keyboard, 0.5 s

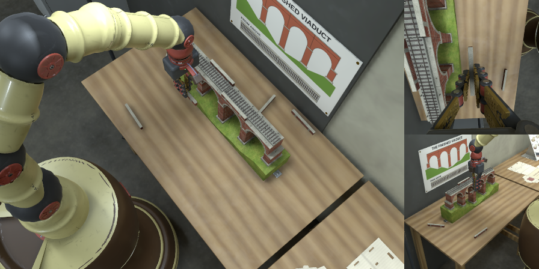R -81 1071 595, 0 100 0, -79 0 -61, 9. Base. Camera 1298, -2 93 38, 100 3 0

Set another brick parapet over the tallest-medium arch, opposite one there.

> d67 r32 w32 q1 x9
